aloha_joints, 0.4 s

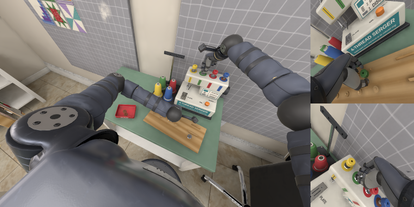R joints 88 -1 -85 45 71 -58 26, 720 60 233, -1 0 -100, 91 40 -1, 4, tips 15 37 124, 24 56 126, 6 55 126, -10 43 56, -22 42 51. L joints 62 33 -100 112 21 -84 104, 467 95 11, 0 0 -100, -98 -21 0, 23, tips 15 -21 124, 15 -73 125, 6 -43 74, -10 -40 66, -22 -40 60. Torso joints 678. Base. Head 32 54. Camera 112 38 628, 50 30 -81, 52 -85 0
[1.077, 0.570, -1.749, 1.959, 0.360, -1.465, 1.813, 0.24, 0.015, -0.021, 0.124, 0.015, -0.073, 0.125, 0.006, -0.043, 0.074, -0.010, -0.040, 0.066, -0.022, -0.040, 0.060, 1.543, -0.009, -1.492, 0.786, 1.234, -1.017, 0.446, 0.04, 0.015, 0.037, 0.124, 0.024, 0.056, 0.126, 0.006, 0.055, 0.126, -0.010, 0.043, 0.056, -0.022, 0.042, 0.051, 0.678, 0.000, 0.000, 0.000, 0.550, 0.951]

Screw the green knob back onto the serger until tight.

[1.076, 0.570, -1.749, 1.958, 0.362, -1.463, 1.813, 0.14, 0.015, -0.027, 0.124, 0.015, -0.067, 0.125, 0.006, -0.044, 0.074, -0.010, -0.040, 0.066, -0.022, -0.040, 0.060, 1.543, -0.010, -1.492, 0.783, 1.235, -1.017, 0.445, 0.14, 0.015, 0.031, 0.125, 0.024, 0.061, 0.126, 0.006, 0.061, 0.126, -0.011, 0.042, 0.057, -0.022, 0.042, 0.051, 0.678, 0.000, 0.000, 0.000, 0.548, 0.950]
